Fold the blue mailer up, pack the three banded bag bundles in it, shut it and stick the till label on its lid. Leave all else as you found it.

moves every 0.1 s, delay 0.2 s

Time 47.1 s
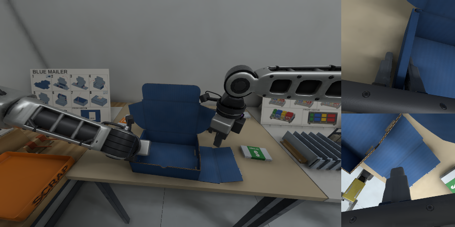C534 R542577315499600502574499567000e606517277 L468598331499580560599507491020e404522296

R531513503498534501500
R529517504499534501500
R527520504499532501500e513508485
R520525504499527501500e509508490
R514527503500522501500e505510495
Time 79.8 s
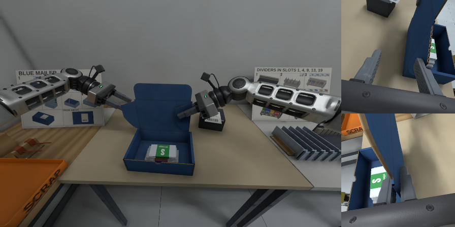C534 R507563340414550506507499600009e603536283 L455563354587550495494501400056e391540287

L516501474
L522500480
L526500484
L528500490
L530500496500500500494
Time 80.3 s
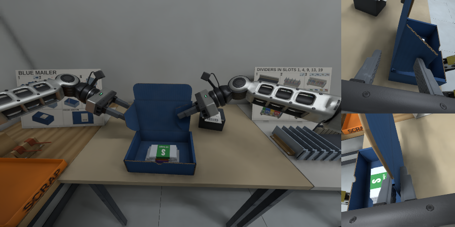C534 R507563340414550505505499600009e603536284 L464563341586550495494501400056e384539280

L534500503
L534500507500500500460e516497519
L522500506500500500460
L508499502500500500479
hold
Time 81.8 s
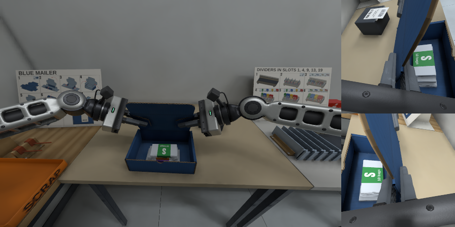C534 R507567330416543532505447585009e613535272 L478567331588544521494553415009e378542270

R498507492512500500500e501487498 L501506493512500498500
R498506494510500500500e502502498 L502505494510500498500
R498506494509500501500e503521497 L502505495510499498500
R498505495507500501500 L502503495508499498515
R498503498504500501500
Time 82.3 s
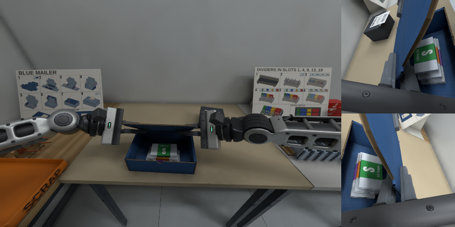C534 R507570325416536541504428569009e615534270 L478570327588536530494572431009e375544264

R499501500 L500501500
hold
L493497499
L478491494500500500500
L464486488
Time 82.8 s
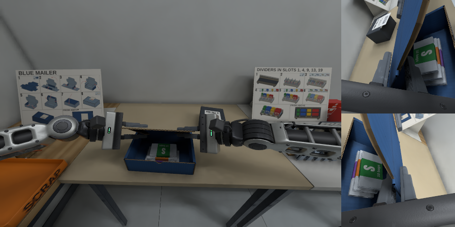C534 R506570325416534543504426567009e615538269 L477570326589534532496574433024e374544262

L459484486
L463481489499499501500
L472474496497497505500
L485468503495495509540
L500469509493492512540
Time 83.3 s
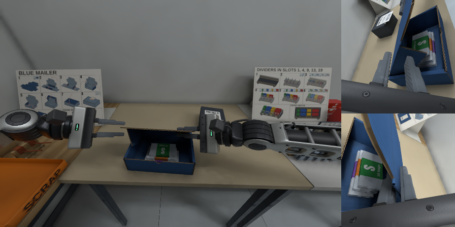C534 R506570325416534542504426567009e616538269 L459560322587537533495573432024e369537245

L512472512493490514540
Re500500501 L525479507492489515520e511498546
L536487499491488516500
L542493494491487516500
L544495493491487516500
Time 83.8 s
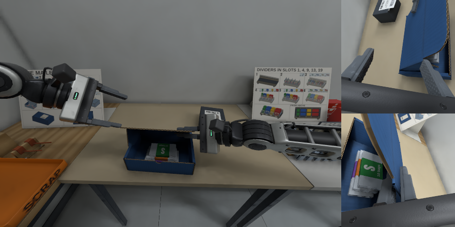C534 R506570325416534542504426567009e615538269 L468547324567562540490561421080e374536263

L544496492491487517500
L545496492491487517500e561462558
L545496491493489515500
L544496491494491512500
L530498494496495507500
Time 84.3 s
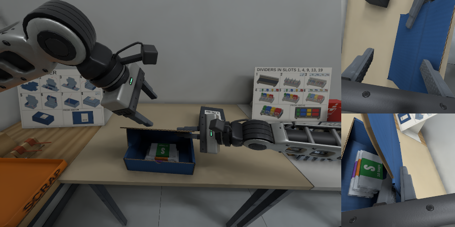C534 R506570325416533542504426567009e615538269 L491545320535584541493546411080e403520294

L512500497
hold
L500500500500500499500
hold
L500501499
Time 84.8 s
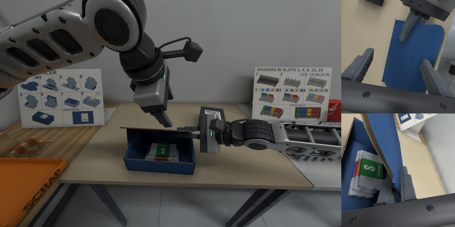C534 R506570325416534542504426567009e615538269 L499544318528588539494542410080e414515299

R500502500 L498509492500501500500
R501502500502501500500 L497520484500502500500
R501503499503501500500 L497530483
R501502499503500501500 L498537486
R500501499504500501500 L498541494
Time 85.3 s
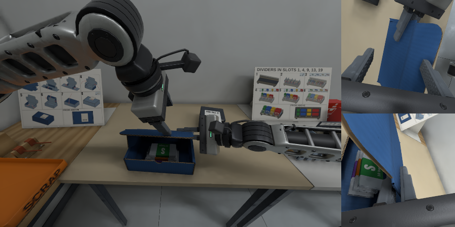C534 R506571324416533544503423564009e616541269 L498551313529587539493543410079e412518299

R500502499506500501500 L499542502
R500503497507500501500 L500538509e497517502
R500503496507500502500 L500533514
R500504495508500501500 L500527516
R499505495510499501500 L500522516
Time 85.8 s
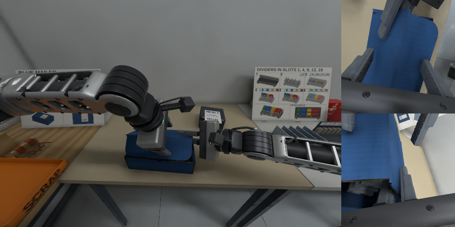C534 R506574323417528548503416554009e616550266 L498570314529588538493542410080e410527300

R499507494510499500500 L500514510
R498508494511499500500 L500507503
R498508494511499500500 L500502497
R499509495510499500500 L500500495
R499507496507499500500 L500499496
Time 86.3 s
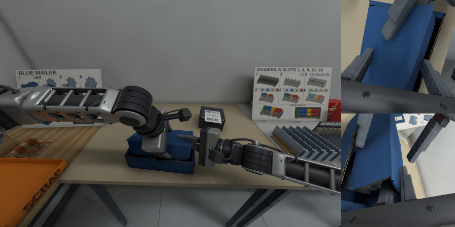C534 R506577322417519553502407537009e616562260 L498577317529588538493541409080e410532301

hold
hold
hold
R499502498500499500512 L499504495493503501500
R502501497 L498508489485506501500
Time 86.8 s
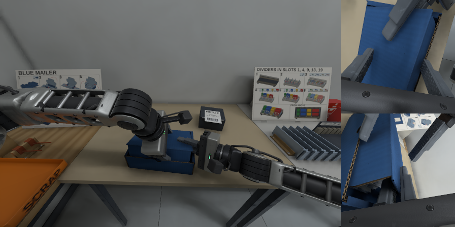C534 R506578321417516554502405531009e615566258 L498577316529588538493542409080e410532301

R516499494 L498506491483505501500
R531497489500500500497 L500500495486502502500
R541496486 L500499497488501502500
R543496489499502500514 L500500498491500501500
R536495504496512496500 L500505498492500501500
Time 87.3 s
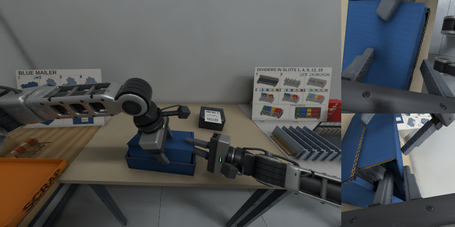C534 R517577317417516554501405531018e622558248 L497578313528595514486518403080e410533301

R527495519492524491500 L499511496492500502500
R522495527491530489500 L499515496492500501500
R522495530491532489500 L499514497493500501500
R521496531491533489500 L500512499
R520498531490533489500 L500510500498500501500
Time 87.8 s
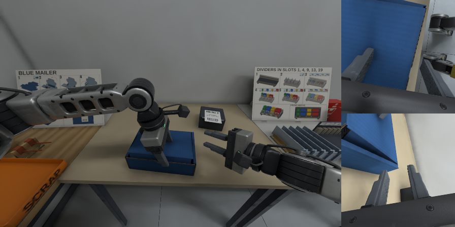C534 R533575325448534578503409542032e623557245 L497582311527596501486505401080e411536301

R519499531490532488500
R519500531490532488500 L500499501
R518500532491532488500 L497481504
R515499529491530489500 L492463511500500500460
R508499517494520493500 L482466523500500502460e494479496
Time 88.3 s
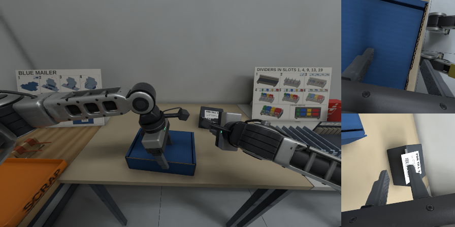C534 R544574342507554584513416553032e605566272 L497581312526597499486503401080e411536301

R502499506 L474481535500500505460e494485496
L469492541500500507460
L468497543500500507464
L467498543500500508500
L468499543501499508500
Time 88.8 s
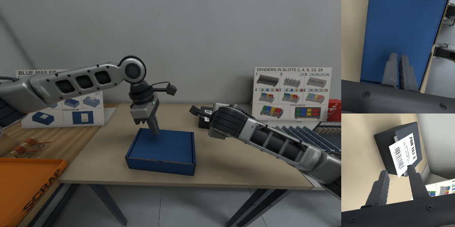C534 R546574346524558578518418555032e597566280 L483571330518598499485502401000e409529300

L468499543501499508500
L468499543500500508500
L468499543500500508500
L470499540501500507500
L481499525501500505500
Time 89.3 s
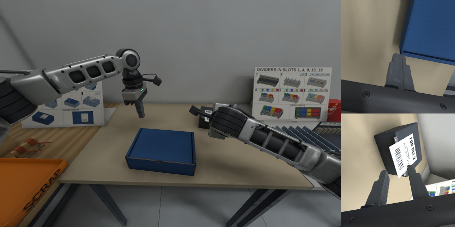C534 R546574346524557578518418555032e597566280 L466570353504600499486499401000e415528302

hold
L500500501
hold
R501503502
R506513513500498499500
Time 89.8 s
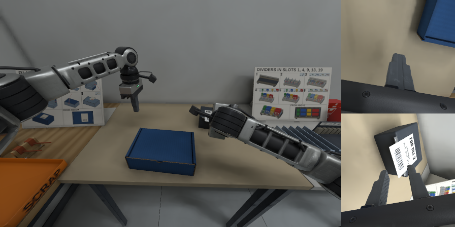C534 R546574346524557578517418555032e597566280 L462570359500600499486499401000e418527303

R511523523500496499500
R511522523500497500500
R507514516
R502506508
R501501503
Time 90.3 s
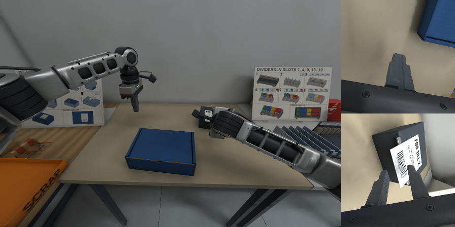C534 R550582355522557579515418556032e599568277 L462570359500600500486500401000e418527303

hold
R500500500500500500468
hold
R500500500
hold
R500501500
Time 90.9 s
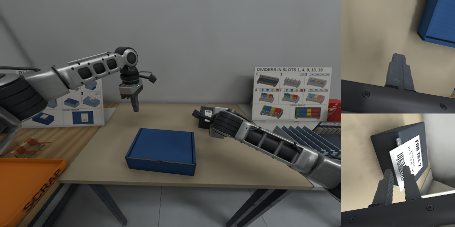C534 R550582355522557579515418555004e599568278 L462570359500600500486500401000e418527304

R497484496
R491467492
R474466487501498500500
R461475490505497499500
R452489492507497499500
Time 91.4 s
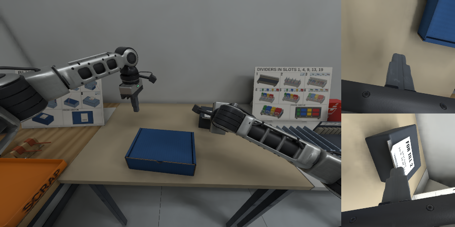C534 R547572353521557580515418555000e596564282 L462570359500600500486500401000e418527304

R449497493508497499500e465501519
R448501494508496498500e464503516
R449502494508496498500e462505513
R448502494508496499500e461505511
R448502494508496499500e460503510
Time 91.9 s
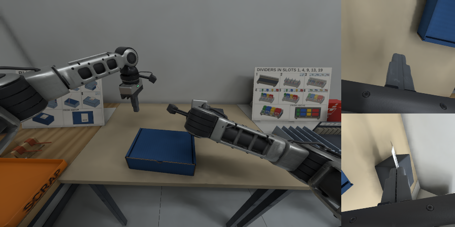C534 R521569350517545588509411544000e577566291 L462570359500600500486500401000e418527303

R448502494508496499500 Le499498499
R452501494508496499500
R470500495505497499500
R489501498
hold
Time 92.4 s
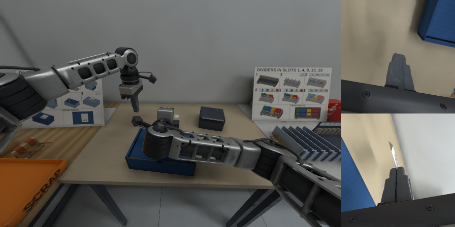C534 R495570347512531594504405531000e558567295 L462571359500600500486500401000e418527303

hold
hold
hold
R501501500
hold
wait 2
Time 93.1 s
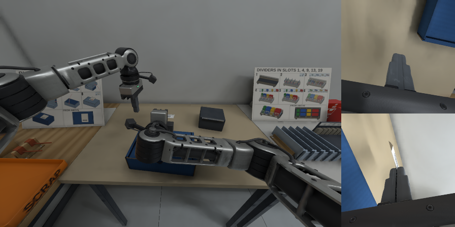C534 R494570347512531594504405531000e558567295 L462571359500600500486500401000e418527303

B496500500
B484500500
B468500500
B455500501
B448500501
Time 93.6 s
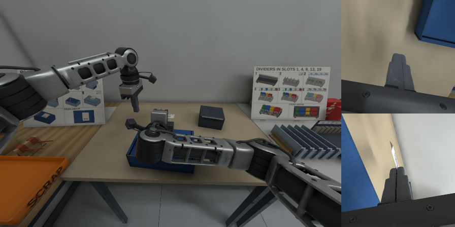C534 R494570347512531594504405531000e558567294 L462571359500600499486499401000e418527303

B450500501
B460500500
B476500500
hold
hold
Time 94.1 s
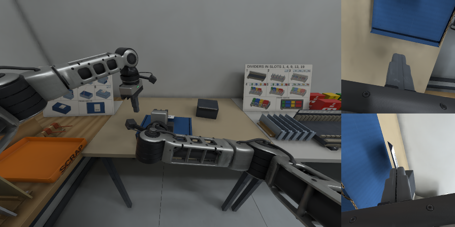C533 R494570347512531594504405531000e558567295 L462570360500600500486500401000e418527304

hold
hold
hold
hold
R499512497 L518502499
R499523494 L536503497501500500500
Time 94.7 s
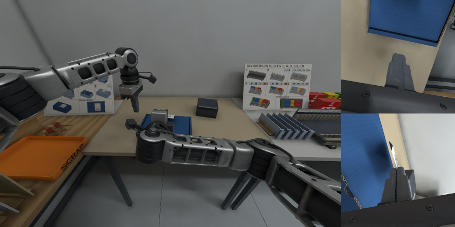C534 R494570347512531594504405531000e558567295 L462571359500600500486500401000e418527303

R500526493500501500500 L544504497
R500523493 L542505497501499500500
R499515495 L541508496502499499500
R500507498 L540512495e523504504
L536520493e521505503
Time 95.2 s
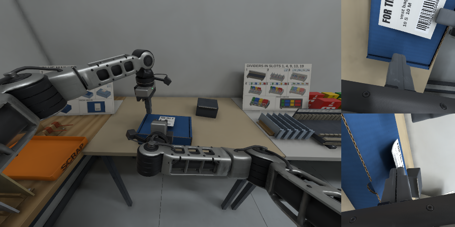C534 R494581344512531594504405531000e558573292 L480573358500600501486501401000e431528307

L530526492501500500500
L517524494
R500499500500500500510 L506518498
R500498500 L500510500
R499495496500500500507
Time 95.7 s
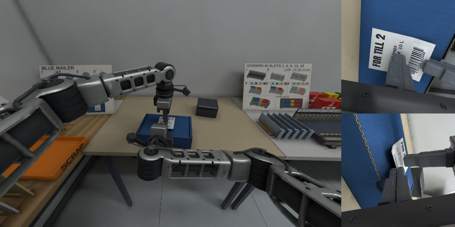C534 R493582343512531594504405531000e558573292 L495583354500600503487503401000e438532308

R497492481
R498488467499500500528 L499501501
R513484474493500501500 L499494500
R531481489487500502500e523492502 L499488500500500500540
R541482500483500502500 L500487498500500500540
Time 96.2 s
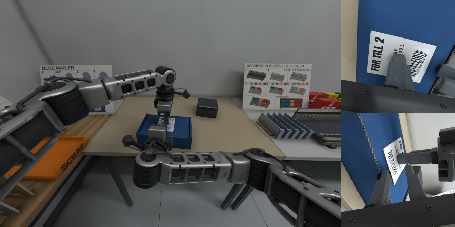C534 R493577335512533594504406532040e558573292 L495584354500600503487503401000e438532308

R543483503483500502500e534487501 L500494496500500500540
R542485505483500502500e535483501 L499503497500500500521
R542486506484501501500e535481500 L499509499
R542487507490501501500e538480496 L500511500
R539488506e542475493 L500510501
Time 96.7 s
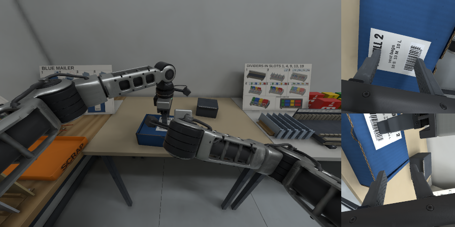C534 R515568335510560580508420559040e576566292 L495582353501600503487503401058e437532308

R525492504e529481494 L500506500
L499500500
L496483500
R500501500 L490464499499500500500
L479458497
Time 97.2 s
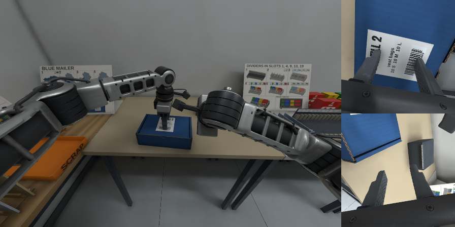C534 R528564336510564576509423564040e588559290 L494584353500600503487503401058e436532308

L468465495499500500500
L458475495e467487492
L454481494499500500500e463489489
L452485494498500501500
L456487494
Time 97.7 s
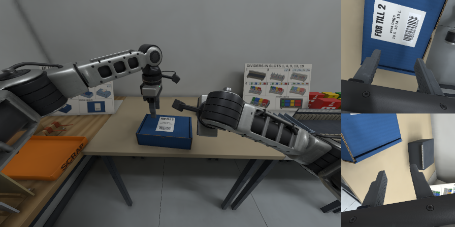C534 R528564336510564576509423564040e588559290 L479566351501600502487502401058e422524304

L473493497
L490498499
hold
hold
L500500500
